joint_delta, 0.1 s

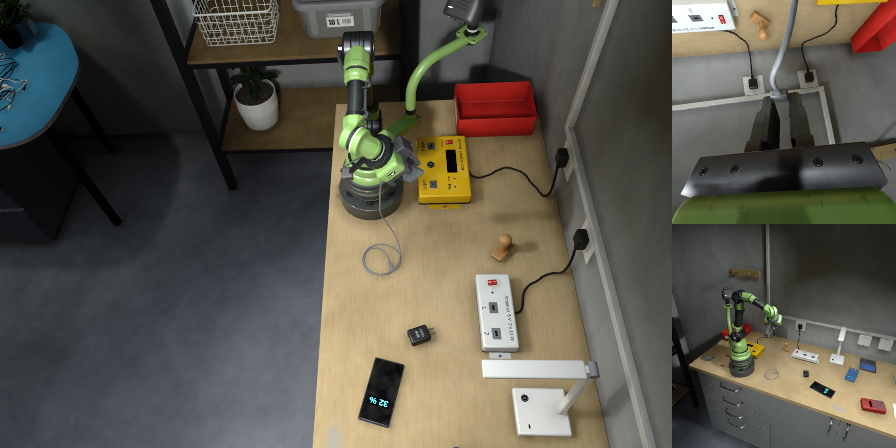R joints 47 2 110 6 102 -146, 213 -68 344, 30 57 -77, -86 52 4, 14. Camera 731 -630 1265, -47 32 -82, 67 74 -10

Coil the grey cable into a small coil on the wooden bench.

R361631461355480369486
